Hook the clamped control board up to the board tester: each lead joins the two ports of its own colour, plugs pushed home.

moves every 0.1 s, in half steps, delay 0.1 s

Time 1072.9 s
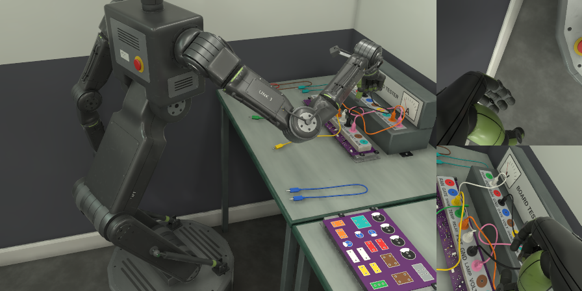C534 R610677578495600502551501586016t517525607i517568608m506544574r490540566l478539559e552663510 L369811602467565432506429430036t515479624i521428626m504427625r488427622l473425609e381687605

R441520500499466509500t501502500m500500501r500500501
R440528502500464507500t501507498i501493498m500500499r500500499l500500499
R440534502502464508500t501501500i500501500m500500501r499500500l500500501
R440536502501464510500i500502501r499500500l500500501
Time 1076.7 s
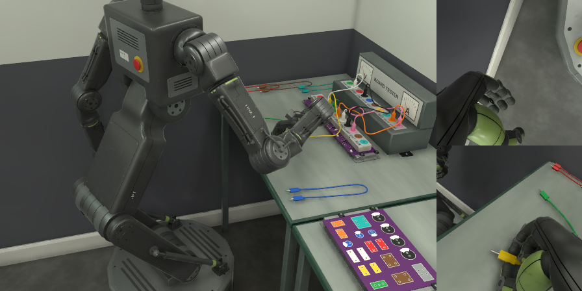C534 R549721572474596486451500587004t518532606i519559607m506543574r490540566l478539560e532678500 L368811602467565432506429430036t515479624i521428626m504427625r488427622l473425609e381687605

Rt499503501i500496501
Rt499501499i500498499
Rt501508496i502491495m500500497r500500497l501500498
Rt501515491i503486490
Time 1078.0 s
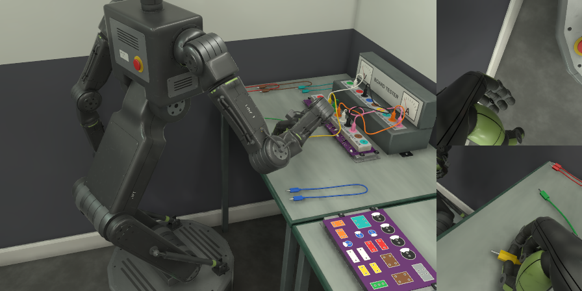C534 R549722572475596486451500587000t518536605i519556606m506544566r490540559l479540553e532679500 L368811602467565432506429430036t515479624i521428626m504427625r488427622l473425609e381687605

R502480501498502499500t501511495i502489495m500501498r500501499l500501499
R512464503499504494500t500506498i501493497m500501498r500501499l500501499
R525446509500506488500t500503499i501496498l500501499
R541438514503508481500m500501499r499501499l500501499
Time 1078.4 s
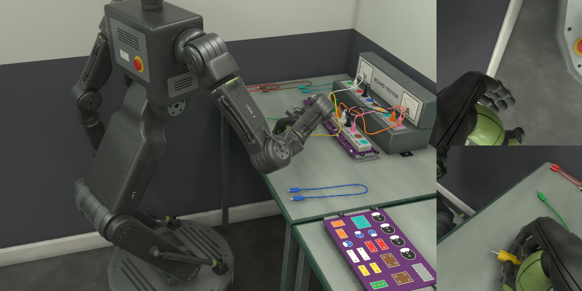C534 R551716572477596486453502588001t518535606i518557608m506545562r490541557l478541551e534676499 L369811602467565432506429430036t515479624i521428626m504427625r488427622l473425609e381687605

R551436516503510473500
R558440518503514469500t501503498r499502499
R558444518503514466500m500500501
R558448518504514464500t500503499
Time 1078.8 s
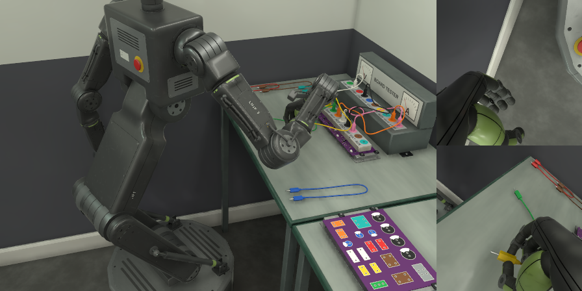C534 R562703576496599489462509592002t518535606i519557608m506545562r490543556l478542551e539672499 L369811602467565432506429430036t515479624i521428626m504427625r488427622l473425609e381687605

R556448519504514464500
R556448519503514466500
R556450519503514466500
R558450518504514464500
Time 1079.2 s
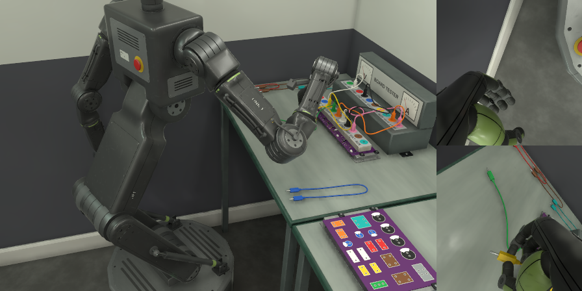C534 R576692579521597490475515596002t518534606i519557608m506545563r490543555l478542551e544668501 L369811602467565432506429430036t515479624i521428626m504427625r488427622l473425609e381687605

R556450519504514464500e514494516
R558452520504514464500e513498520
R561458520504516464500
R564472519503514466500
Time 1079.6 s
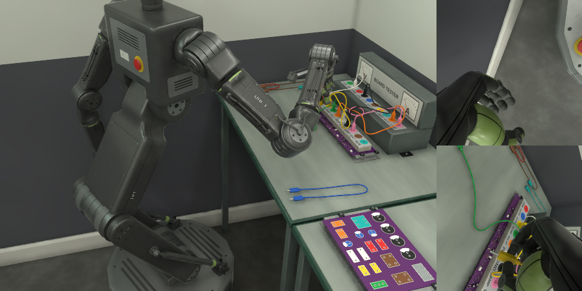C534 R589681583544589489490517598002t518534606i519557608m506545563r490543555l478542551e547667505 L369811602467565432506429430036t515479624i521428626m504427625r488427622l473425609e381687605

R569484522504514464500
R572496524504514464500
R575498524504514464500t501505498i501494497
R573500523503514466500t501506498i501493496
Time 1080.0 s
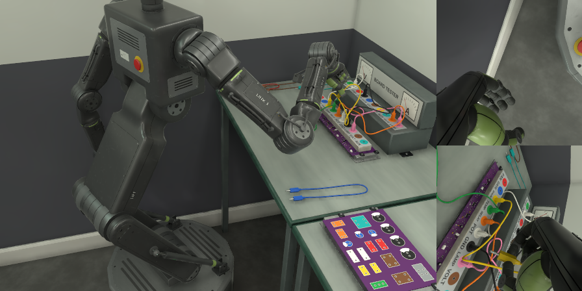C534 R605678588564575485505515599002t518534606i519557608m506545563r490543555l478542551e548668510 L369811602467565432506429430036t515479624i521428626m504427625r488427622l473425609e381687605

R575500524504514464500t501507497
R575502524504514464500t501508497i502492495
R575502524504514464500t501509496i502491494
R577504525504514464500
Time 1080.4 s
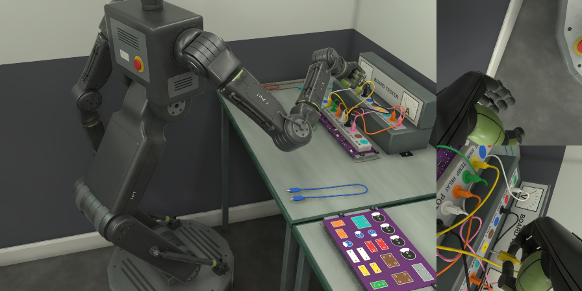C534 R622677592579557479519509598001t518535606i519557608m506545563r490543555l478542551e548672518 L369811602467565432506429430036t515479624i521428626m504427625r488427622l473425609e381687605

R572508524503512466500t501509496i501490495
R565522520503510473500
R554534515501508479500
R539538513501504487500
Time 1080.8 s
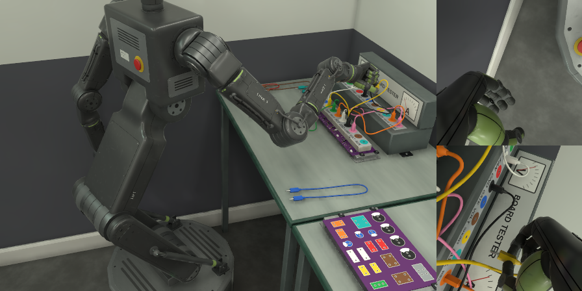C534 R638679597588539473529502596001t518535606i518557608m506545563r490543555l478542551e547675528 L369811602467565431506429430036t515479624i521428626m504427625r488427622l473425609e381687605

R525530509500502493500
R512516503i502491495
R503506502501500498500t500505498i501494497
Ri501495498
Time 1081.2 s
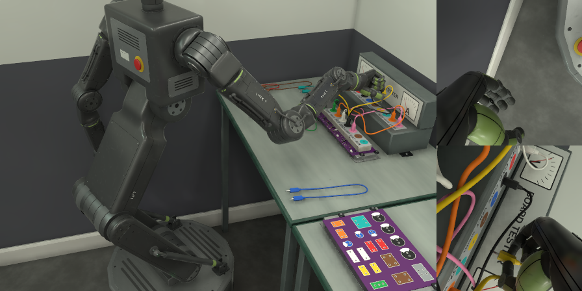C534 R643684598589535471531500595001t518535606i519557608m506545563r490543555l478542551e546676531 L369811602467565431506429430036t515479624i521428626m504427625r488427622l473425609e381687605

Rt500504498
Rt500505498
hold
R500500500t500508497i501492496r500500501l501500501
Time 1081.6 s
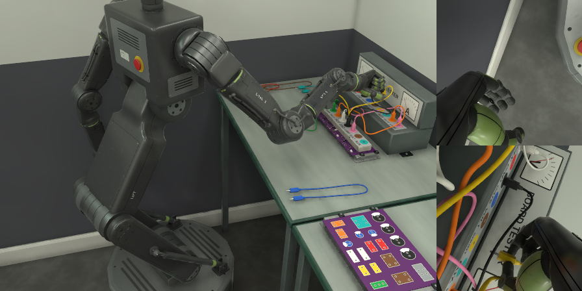C534 R643685598589535471531500595002t518535606i519557609m506545563r490543555l478542551e546676531 L369811602467565432506429430036t515479624i521428626m504427625r488427622l473425609e381687605

R500506500t501509496i502491495
R500510500499500497500
R501510503t501509496i502490494
R501510503499500497500r500500499l500500499
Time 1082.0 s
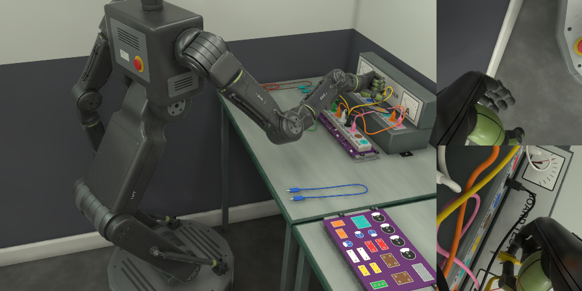C534 R643686598590534471531500595001t518535606i519557609m506545563r490543557l478542551e545676531 L369811602467565432506429430036t515479624i521428626m504427625r488427622l473425609e381687605

R502510501
R500512500501500498500
R500510500501500498500
R500510500
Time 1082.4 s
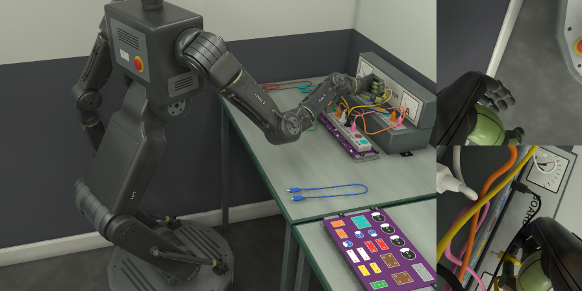C534 R643688599590533471531499595001t518535606i518557608m506545563r490543556l478542551e544677532 L369811602467565431506429430036t515479624i521428626m504427625r488427622l473425609e381687605

R500510500
R499510502
R500508500
R500506500
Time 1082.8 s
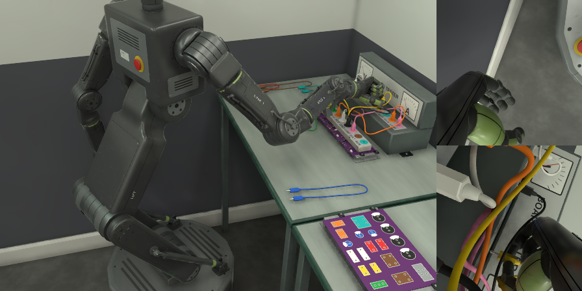C534 R643691599590532471531499595001t518535606i518557608m506545563r490543556l478542551e543678533 L369811602467565432506429430036t515479624i521428626m504427625r488427622l473425609e381687605

R500504500
R500504500
R500506500
hold
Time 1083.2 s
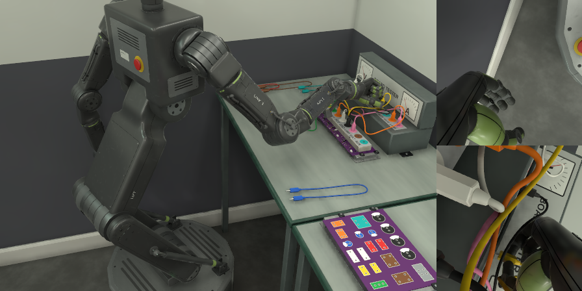C534 R643692599590532471531499595001t518535606i518557608m506545563r490543556l478542551e543679533 L369811602467565431506429430036t515479624i521428626m504427625r488427622l473425609e381687605

R500504500t501510495
R500506500t501512494i502488493
R500504500t502514493i503486491
Rt502515492i501484490
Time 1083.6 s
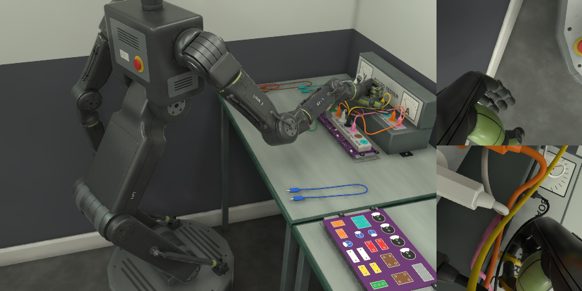C534 R643692599590532472531498595000t518536606i523557609m506545563r490543556l478542551e543679533 L369811602467565431506429430036t515479624i521428626m504427625r488427622l473425609e381687605

Rt502517490i498483488
Rt503519489i502481487
hold
R499506497504500500500
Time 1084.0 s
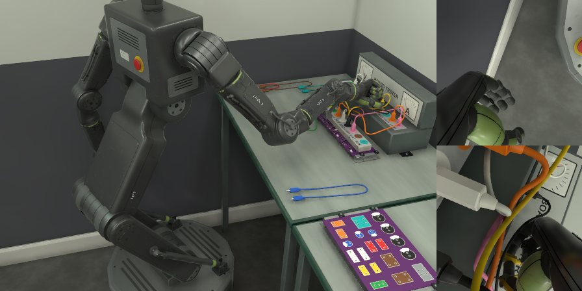C534 R643693599590532471531498595000t517536606i519556608m506545563r490543556l478542551e543679533 L369811602467565432506429430036t515479624i521428626m504427625r488427622l473425609e381687605

R499510497509500501500
R498516496508500503500t504519488
R498518496504500500500t504522486i504479484
R498522496503500499500t505524484i505477482
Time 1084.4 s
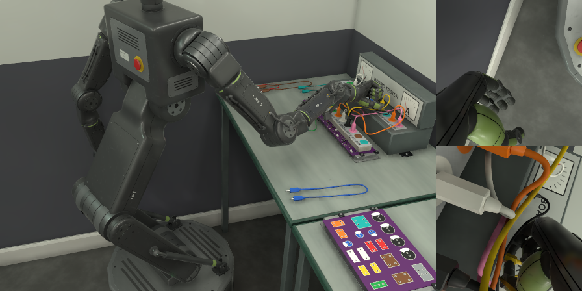C534 R643694598590534473531494595000t516536606i519557608m506545563r490543556l478542551e542680533 L369811602467565432506429430036t515479624i521428626m504427625r488427622l473425609e381687605

R498526496503500499500t505525483i505476481
R497528493502500501500
R496528491i506476482
R496526491
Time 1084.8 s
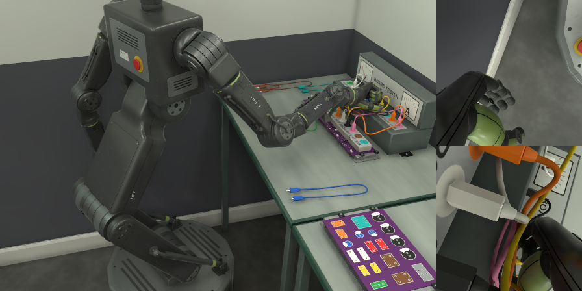C534 R643695598591533474530491595000t515537605i518557608m506545563r490543556l478542551e540681533 L368811602467565431506429430036t515479624i521428626m504427625r488427622l473425609e381687605

hold
hold
R499520494
R500512496
R501506498495500504500
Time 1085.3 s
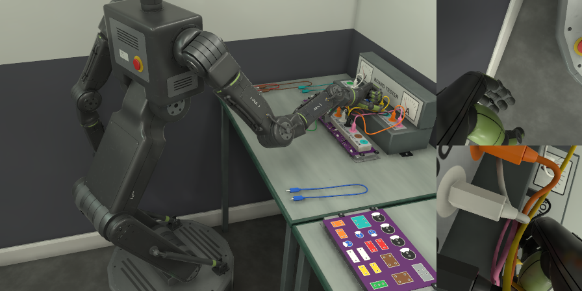C534 R643695598590534474530491595000t515537606i518557608m506545563r490543556l478542551e540681533 L368811602468565431506429430036t515479624i521428626m504427625r488427622l473425609e381687605

R503502499493500503500
R503496502494500501500
R503492502
R503492502497500501500
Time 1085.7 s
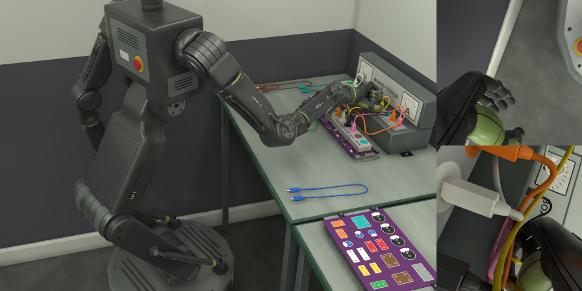C534 R643695598590535473531494595000t517537606i518557608m506545563r490543556l478542551e541680533 L369811602467565432506429430036t515479624i521428626m504427625r488427622l473425609e381687605

Rt504521486i505478485m500500499
Rt504521487i505479486
Rt504523484i505477483
R500498500500500500500t504525482i506475481
Rm500500501
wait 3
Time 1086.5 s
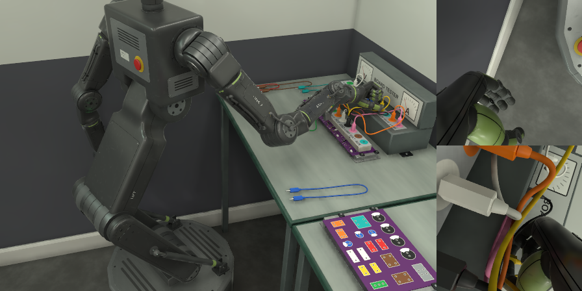C534 R643695598590535473531495595000t517537606i519557608m506545563r490543556l478542551e542680533 L369811602467565432506429430036t515479624i521428626m504427625r488427622l473425609e381687605

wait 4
Rt504522485i505478484m500500501r500500501l500499501
Rt502510494i502491493m500499505r500499502
Rt501496499i500505498m500499508r500498506l501497505
Rt501492501i499509500m500501507r500498509l501498508
Rt500490502i498510500m500499507
Rt500492502i499508501m500499504
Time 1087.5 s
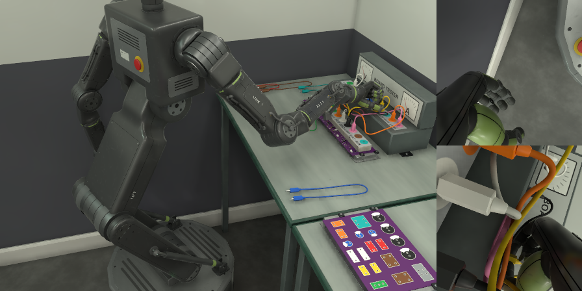C534 R643695598590535473531495595008t518531606i518563607m506545571r490541563l479539557e542679533 L369811602467565432506429430036t515479624i521428626m504427625r488427622l473425609e381687605

Rt500494500i499505500
Rt500497500
hold
Ri500499500
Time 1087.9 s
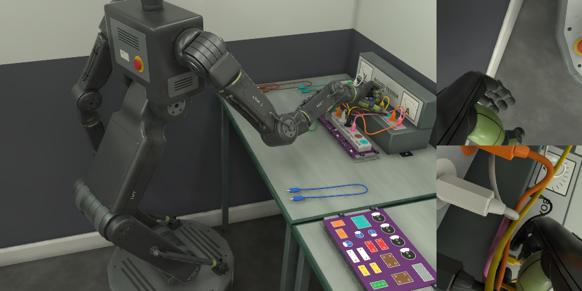C534 R643695598590535473531495595016t517525607i517569608m506543574r490541566l478539559e542679533 L369811602467565431506429430036t515479624i521428626m504427625r488427622l473425609e381687605

R496490502t500501500
R491476504501500498500i500498500
R483458508
R475446510500500500500t500502500i500498501
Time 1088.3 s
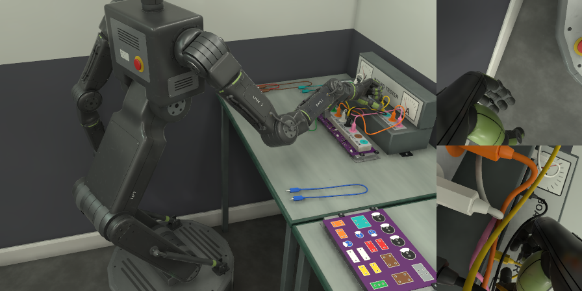C534 R641690599590535473531495595015t517526607i517568608m506543574r490541566l478539559e542679532 L369811602467565432506429430036t515479624i521428626m504427625r488427622l473425609e381687605

R461446513499498509500i500499500
R442458517502494520500i500499500
R428472520501492529500
R425486521500490533500
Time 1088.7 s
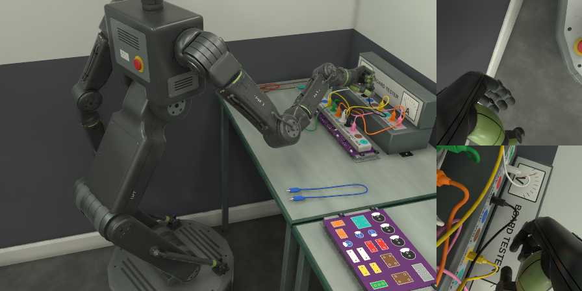C534 R629682602586546476528498596012t517528607i517567608m506543574r490541566l478539559e544678529 L369811602467565432506429430036t515479624i521428626m504427625r488427622l473425609e381687605

R425492521501488536500
R426496519501490536500
R426496519501490536500
R427496522501490536500
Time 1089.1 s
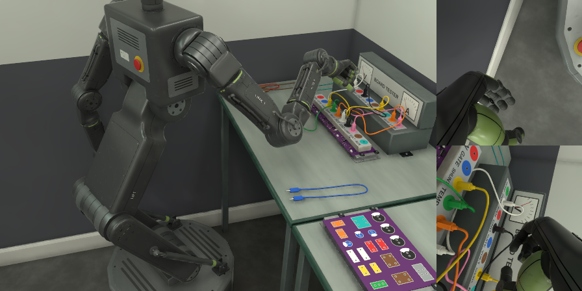C534 R614681606575564482520504598012t517528607i517566608m506543574r490541566l478539559e545677529 L369811602467565432506429430036t515479624i521428626m504427625r488427622l473425609e381687605

R428496523501490536500
R429496522501490536500
R428496520501488536500
R431496520501488536500
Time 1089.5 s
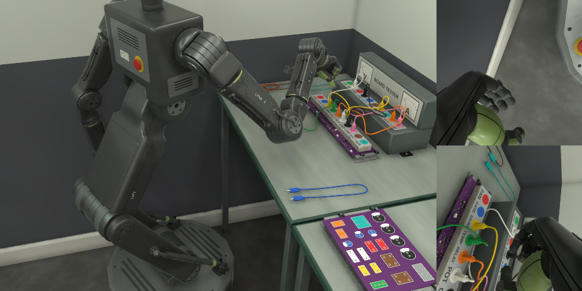C534 R595681612554583489509508599012t517528607i517566608m506543574r490541566l478539559e545676534 L369811602467565431506429430036t515479624i521428626m504427625r488427622l473425609e381687605

R435496520500490533500
R443498518500492531500
R453498515501494524500
R465498511500496519500
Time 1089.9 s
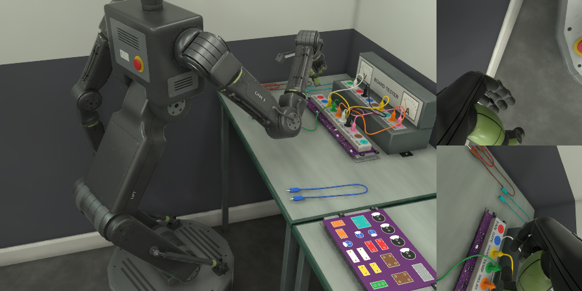C534 R583681615537592492501509600012t517528607i517566608m506543574r490541566l478539559e545676538 L369811602467565431506429430036t515479624i521428626m504427625r488427622l473425609e381687605

R477500507500496512500
hold
hold
hold
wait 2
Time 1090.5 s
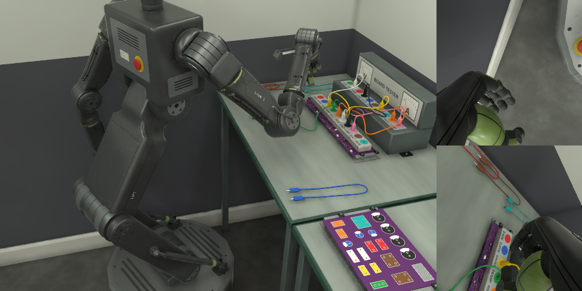C534 R579681616531595493498509600012t517528607i517566608m506543574r490541566l478539559e545676540 L369811602467565431506429430036t515479624i521428626m504427625r488427622l473425609e381687605

R501498498
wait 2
R500500500
B500500506
B500500521
B500500539
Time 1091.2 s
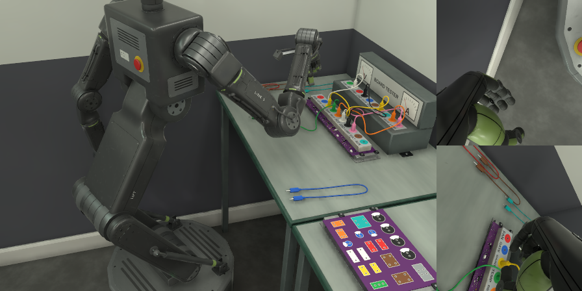C534 R578681618531595493497509600012t517528607i517566608m506543574r490541566l478539559e545676542 L368811601468565431507429430036t515479624i521428626m504427625r488427622l473425609e380687603

B500500550
B501500550
B501500541
B500500522
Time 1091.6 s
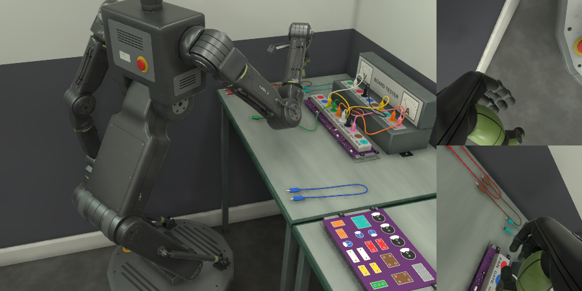C534 R571681634532595497484509598012t517528607i517566608m506543574r490541566l478539559e548676554 L365811591477565428516429431036t515479624i521428626m504427625r488427622l473425609e377687596

hold
hold
hold
hold
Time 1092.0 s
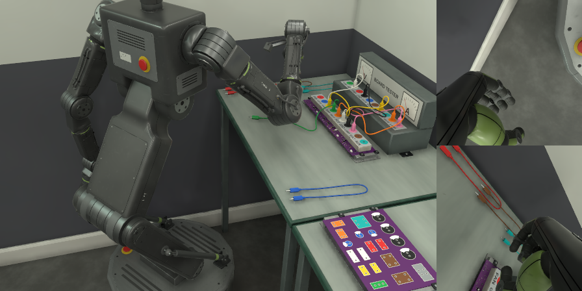C534 R568681639532595498480509598012t517528607i517566608m506543574r490541566l478539559e549676558 L364811587480565427519429432036t515479624i521428626m504427625r488427622l473425609e376687593

hold
B500501502
B498509513
B496522530
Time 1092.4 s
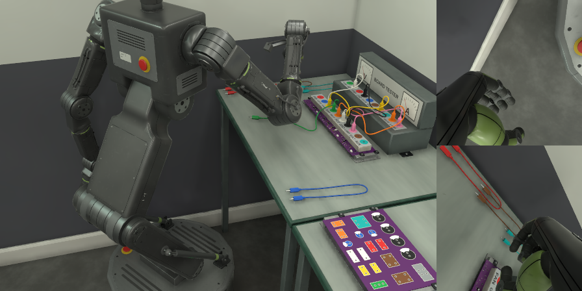C534 R567682640532595499479508597012t517528607i517566608m506543574r490541566l478539559e548676559 L363811587481565427520429432036t515479624i521428626m504427625r488427622l473425609e374687593

B493534546
B492539552
B492535547
B495525533
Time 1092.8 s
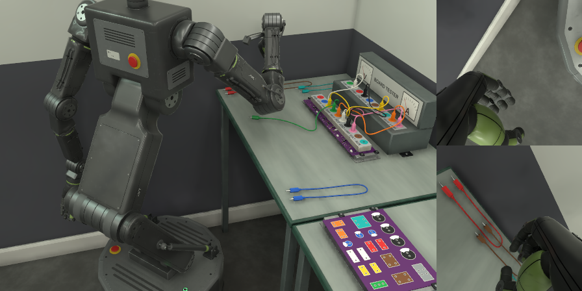C534 R540681665532595503465509593012t517528607i517566608m506543574r490541566l478539559e534676581 L347811583492565424529429436036t515479624i521428626m504427625r488427622l473425609e358687590

B498510514
hold
hold
hold
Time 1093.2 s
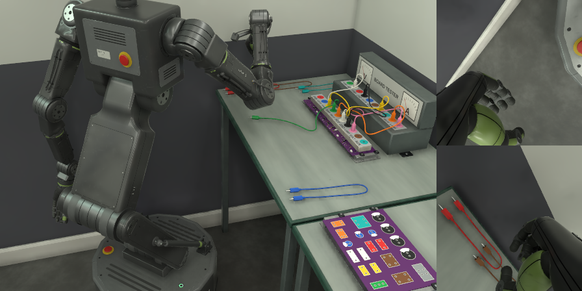C534 R538682667531595504463508593012t517528607i517566608m506543574r490541566l478539559e532676584 L346811580493565425531429436036t515479624i521428626m504427625r488427622l473425609e356687588

hold
hold
hold
hold
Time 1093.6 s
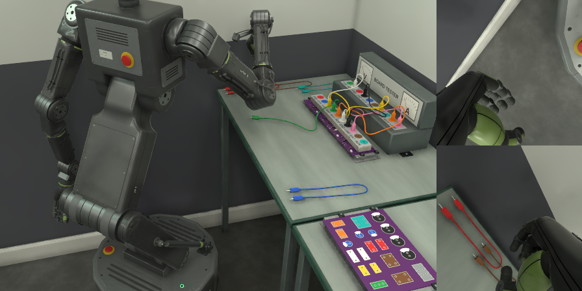C534 R537681668532595504463509593012t517528607i517566608m506543574r490541566l478539559e532676584 L345811581493565424530429436036t515479624i521428626m504427625r488427622l473425609e356687588

hold
R508508503500500504500
R512516508498502511500
R517524511498504515500
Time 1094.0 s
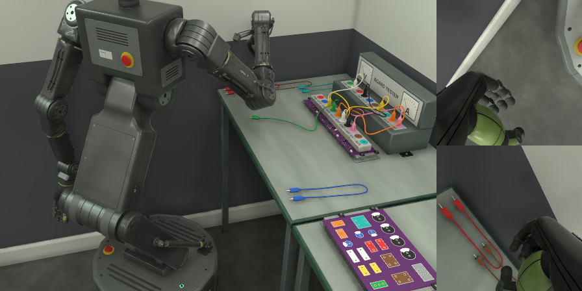C534 R538683668528596503463508593012t517528607i517566608m506543574r490541566l478539559e532676584 L345811581493565424530429436036t515479624i521428626m504427625r488427622l473425609e356687588

R524532515497504519500
R531542518497504524500
R535548520495506527500
R537552524494508532500
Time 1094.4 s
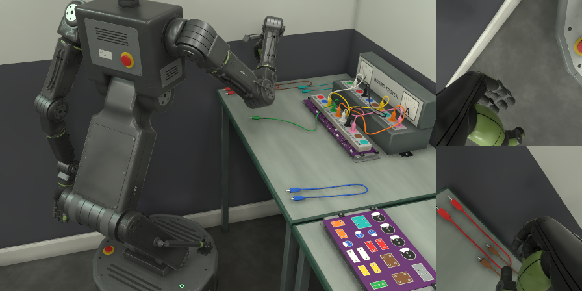C534 R543691671514599500465505594012t517528607i517566608m506543574r490541566l478539559e531676585 L345811581493565424530429436036t515479624i521428626m504427625r488427622l473425609e356687588

R539554525494508532500
R542552524494508532500
R538546522494506532500
R534540521496506528500
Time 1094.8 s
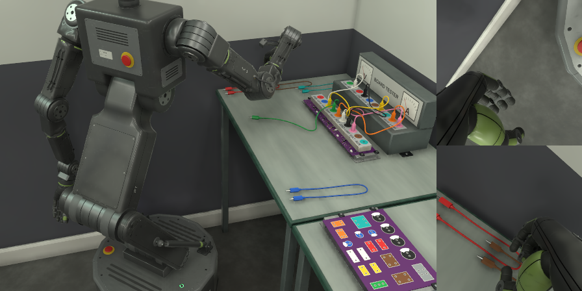C534 R550702676489599494470502595012t517528607i517566608m506543574r490541566l478539559e532672592 L345811581493565424530429436036t515479624i521428626m504427625r488427622l473425609e356687588

R527538517497506524500
R520536510496504517500
R513534506498502511500
R506522502500502504500
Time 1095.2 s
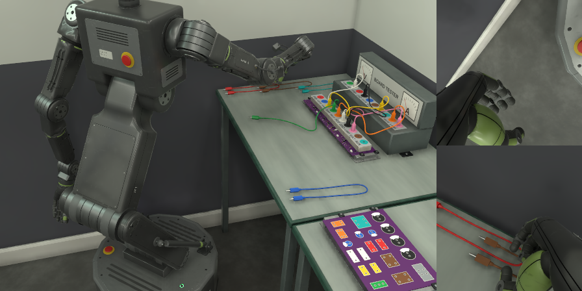C534 R555711680472596492472500596012t517528607i517566608m506543574r490541566l478539559e534662602 L345811581493565424530429436036t515479624i521428626m504427625r488427622l473425609e356687588

hold
hold
hold
hold
hold
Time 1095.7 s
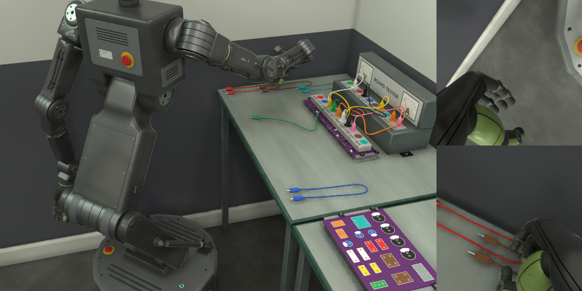C534 R556712680472596492473500596012t517528607i517566608m506543574r490541566l478539559e533662602 L345811581493565424530429436036t515479624i521428626m504427625r488427622l473425609e356687588

R498498499
hold
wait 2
R487508494
R473516490500502500500
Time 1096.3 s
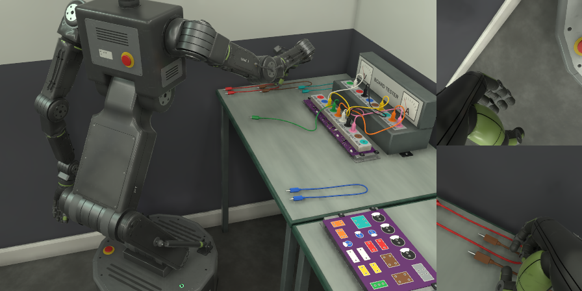C534 R555712680472596493473500596012t517528607i517566608m506543574r490541566l478539559e533663601 L345811581493565424530429436036t515479624i521428626m504427625r488427622l473425609e356687588

R466522486
R468524487500502500500
R477526488
R489524488
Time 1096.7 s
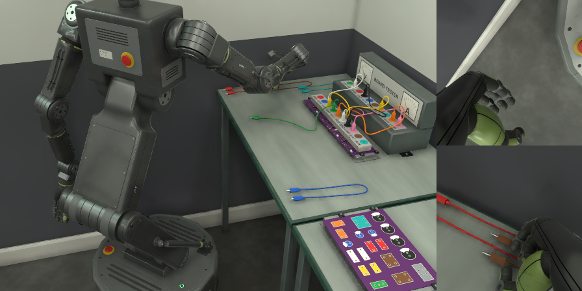C534 R549717677472596493474500597012t517528607i517566608m506543574r490541566l478539559e529672596 L345811581493565424530429436036t515479624i521428626m504427625r488427622l473425609e356687588

R498518492
R501518491
R500512496
hold
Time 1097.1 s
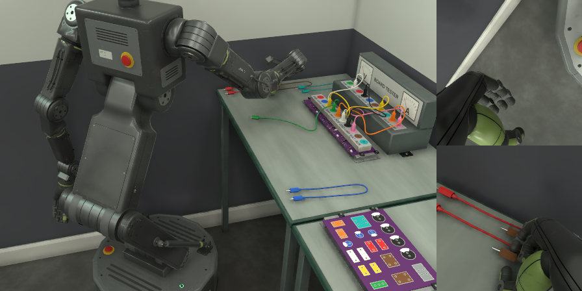C534 R548720676472596493475499597012t517528607i517566607m506543574r490541566l478539559e529673595 L345811581493565424530429436036t515479624i521428626m504427625r488427622l473425609e356687588

hold
Rt500504500i500495501
hold
hold
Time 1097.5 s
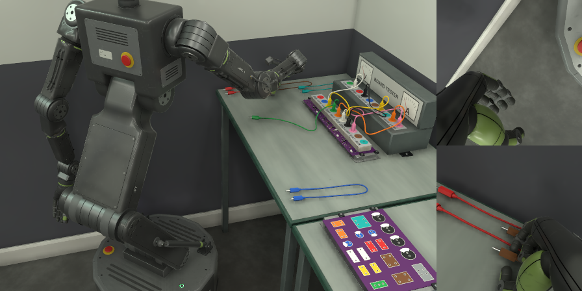C534 R548721676472596493475499597010t517529607i517565608m506543574r490541566l478539559e529673595 L345811581493565424530429436036t515479624i521428626m504427625r488427622l473425609e356687588

Rt500503500i501494500
R499506497
Rt500498500i501494499
R500508496t500496500i501494499
